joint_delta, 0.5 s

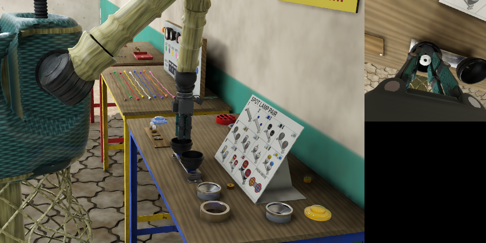R joints 136 10 27 126 -60 -29 83, 564 -67 119, -1 1 -100, -22 -97 -1, 25. Torso joints 714. Base. Camera -314 -1632 751, 46 83 -31, 88 -48 3

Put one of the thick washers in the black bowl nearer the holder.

R497493492500492509505497
